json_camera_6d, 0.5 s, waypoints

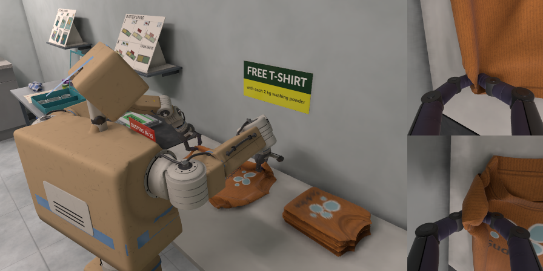R 255 133 1362, 15 55 82, -54 74 -40, 4, tips 0 -12 144, 0 9 144. L -29 58 1546, 47 63 62, -59 74 -31, 1, tips 0 10 144, 0 -8 144. Base. Camera 1579, -5 -90 -44
{"right": {"position": [0.255, 0.133, 1.362], "rotation": [0.828, 0.384, -0.409, -0.540, 0.743, -0.396], "gripper": 0.004, "thumb": [0.000, -0.012, 0.144], "index": [0.000, 0.009, 0.144]}, "left": {"position": [-0.029, 0.058, 1.546], "rotation": [0.658, 0.220, -0.720, -0.592, 0.742, -0.314], "gripper": 0.001, "thumb": [0.000, 0.010, 0.144], "index": [0.000, -0.008, 0.144]}, "base": [0.000, 0.000, 0.000]}

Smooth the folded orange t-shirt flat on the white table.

{"right": {"position": [0.255, 0.133, 1.362], "rotation": [0.828, 0.384, -0.410, -0.540, 0.743, -0.395], "gripper": 0.047, "thumb": [0.000, -0.032, 0.145], "index": [0.000, 0.031, 0.147]}, "left": {"position": [-0.029, 0.058, 1.546], "rotation": [0.657, 0.222, -0.720, -0.595, 0.740, -0.315], "gripper": 0.046, "thumb": [0.000, 0.032, 0.146], "index": [0.000, -0.031, 0.146]}, "base": [0.000, 0.000, 0.002]}
